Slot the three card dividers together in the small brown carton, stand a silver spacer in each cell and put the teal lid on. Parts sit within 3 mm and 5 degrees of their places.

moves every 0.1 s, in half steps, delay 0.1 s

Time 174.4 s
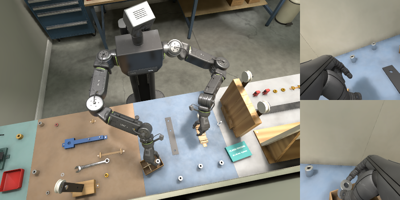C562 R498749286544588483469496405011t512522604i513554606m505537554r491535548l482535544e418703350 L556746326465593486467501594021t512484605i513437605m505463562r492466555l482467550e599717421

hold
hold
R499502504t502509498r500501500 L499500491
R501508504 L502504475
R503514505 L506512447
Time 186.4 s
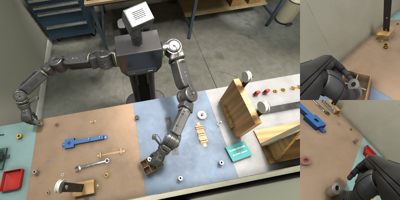C562 R300757353497600496513496401014t512520604i512559606m506536562r492534555l482533550e347705430 L488752289459590513532501595011t512477605i512445606m506462554r491465548l482465544e545722372

R507520504 L501516503499498502500
R507534504t500496500 L501532503
R505538504 L501544503e492512504
R506534502 L501546503
R503524503 L503542503
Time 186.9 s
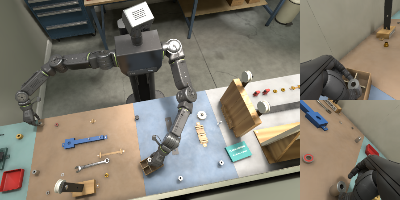C562 R300762353497600495513496401020t512517604i512563606m506536562r492534555l482533550e347706430 L488756289458590513532501595011t512477605i512445606m506462554r491465548l482465544e544724373

L503530503
R503504503 L503520503
L501512503
hold
R501498503
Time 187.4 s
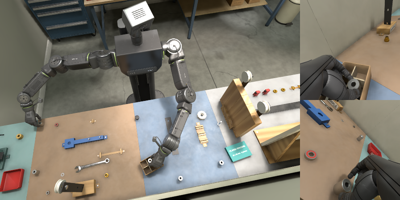C562 R300765353497600495513496401020t512516604i512563606m506536562r492534555l482533550e347706429 L488763289458590513531501595011t512477605i512445606m506462554r491465548l482465544e543726374

hold
Lt500492498i501510497
hold
hold
Rt500505500i500494500 Lt501495499i501504499
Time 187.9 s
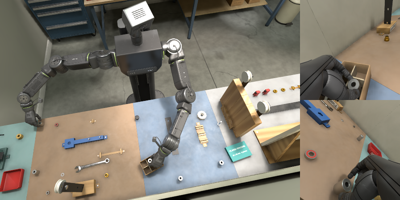C562 R300766353497600495513496401020t512516604i512563606m506536562r492534555l482533550e347706429 L488764289458590513531501595011t512477605i512445605m506462554r491465548l482465544e543726374

R504498501 L501498503t501500500i500499500
Rt500505500i500493500 Lt501501500i500498500
Rt500504500i501493500 Li500498500
Rt500504500i501493500 Lt500503500i500497500
Rt501500500i500496499
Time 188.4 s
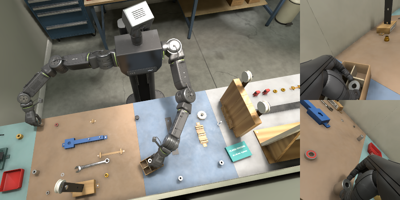C562 R300766353497600495513496401013t512521604i512557606m506536562r492534555l482533550e347706429 L488764288458590513531501595013t513478605i513443605m506462554r491465548l482465544e543726374

Rt501505499i501493498m500500499r500500499l500500499
Rt501507498i501491497m500500497r500500497l500500498
Rt500510498 Lt500503500i500498500
Rm500500497l501500498
Rt500508498i501493498m500500497r500500498l501500498
